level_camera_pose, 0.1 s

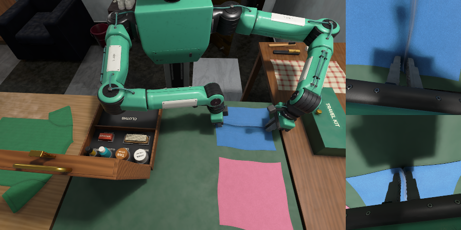R 174 751 448, 27 96 -4, 12 1 99, 11. L 388 752 417, -25 97 4, 13 0 99, 12. Base. Camera 767, -5 83 56, 100 6 0
R543688362527596496512501599011 L597688354475597504513500599012 B500500500

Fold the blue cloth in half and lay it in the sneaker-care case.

R543689362526596496512501599005 L597689354475597504513499599006
